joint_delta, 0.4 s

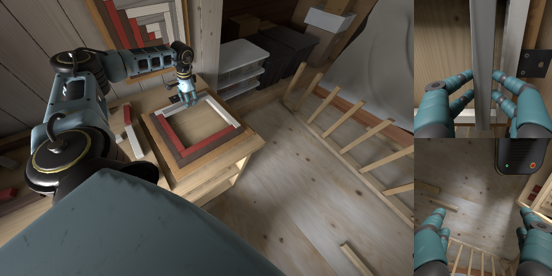R joints 118 98 -99 135 101 -106 -51, 310 -350 210, 0 0 -100, 0 100 0, 112, tips 19 -66 131, 19 66 131, -19 66 131, -19 -66 131. L joints 89 72 -98 84 -89 81 84, 482 451 76, 0 0 -100, 32 95 0, 24, tips 18 20 130, 19 -20 130, -19 -20 130, -19 20 131. Torso joints 603. Base. Head 38 55. Camera 109 45 552, 45 35 -82, 61 -79 0

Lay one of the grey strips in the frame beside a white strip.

Rt500500500i500500500m500500500r500500500 L492513501515497468502486t500489497i500518493m500519492r500482493 B500500500 E499500
